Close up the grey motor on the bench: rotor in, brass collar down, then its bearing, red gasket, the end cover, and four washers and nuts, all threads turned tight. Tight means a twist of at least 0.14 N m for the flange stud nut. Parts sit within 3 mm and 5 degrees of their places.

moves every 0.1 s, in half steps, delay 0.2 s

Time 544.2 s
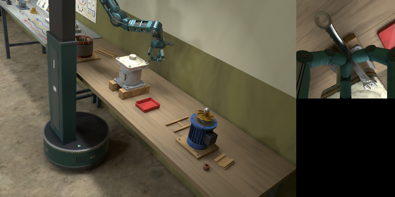C531 R538689698502600495456496410008t500492637i518510637m493504637e470632716

R511500484500524500500i494497497m506496495
R514500482500532500500t500505496i494496496m507496494
R514500479500534500500i493496496m508496494
R513498477500536500500t500506495i492495495m508495493
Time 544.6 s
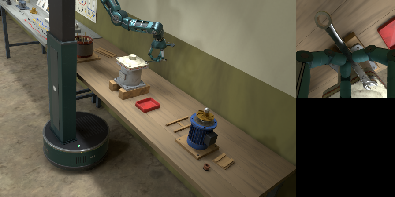C531 R539689696500600496447496415008t500492637i518510637m493504637e471631714

R512498476499536498500m509495493
R510500474499536498500t500506496m508495494
R508500474499536498500t500504497i495497497m506497496
R506500475500536500500
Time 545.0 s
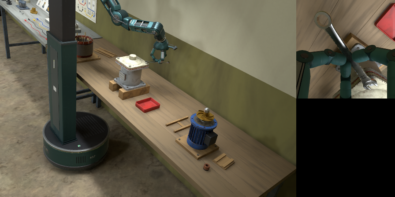C531 R542689691499600496427496432008t500492637i518510637m493504637e471630713

R505500474500536500500t500505497i494497497m507496495
R504498472499536498500t500505496i493496496m507496494
R501498472499534498500t500506496m508495494
R499500473499534498500t500506495i492495495m509495493
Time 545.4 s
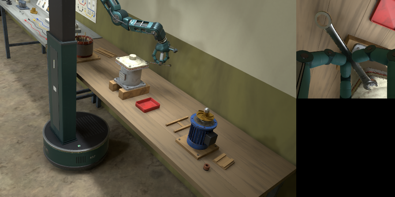C531 R543689686498600497411496455008t500492637i518510637m493504637e471630712

R498500474500536500500t500507495i491495494m509495492
R495500474500536500500i490494494m510494492
R492500473499536498500t500508494i490494493m511494491
R492500473499536498500i489494493
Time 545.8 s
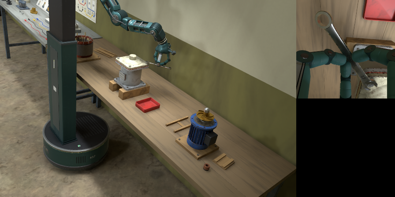C531 R543689680497600497402497480008t500492637i518510637m493504637e471630711

R490500475500536500500t500508493i488493492m512493490
R489498476498536501500t500506496i491495495m509495493
R487498477498536501500t500503498i494497497m505497496
R486498478500534500500
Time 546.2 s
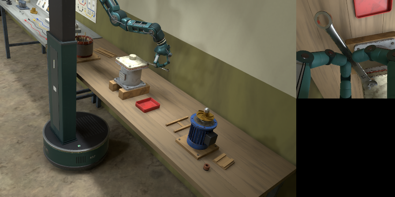C531 R542689674497600498400497508007t500493637i518510637m494504637e469631711

R484500479500532500500
R485500481500530500500
R489498489500522500500
R492498493498512501500
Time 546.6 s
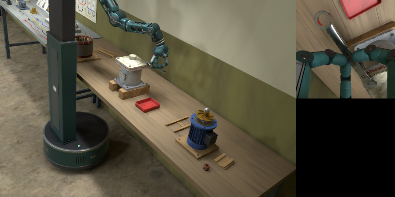C531 R539689669496600499406497533007t500493637i518510637m494504637e468632711

hold
hold
R500500500500500500500
hold
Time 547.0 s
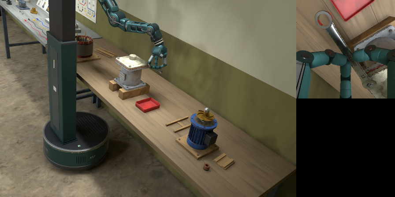C531 R537689667496600499410497544007t500493637i518510637m494504637e467632711

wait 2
R501500502500498500500
R501500502500496500500
R502500503
R504498499500498500500
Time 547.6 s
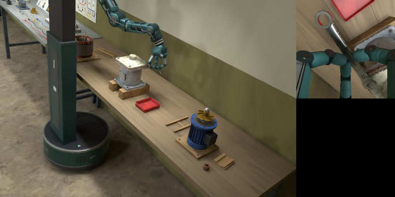C531 R537689667496600499410497543007t500493637i518510637m494504637e468632711

R509498495
R511498491
R514498489
R514500489
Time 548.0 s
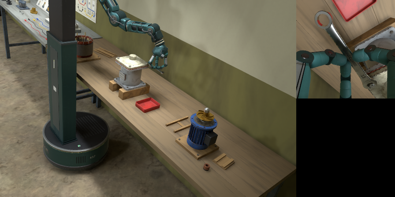C531 R538689667496600499409497542007t500493637i518510637m494504637e468631710

R513500490
R508500494
hold
hold
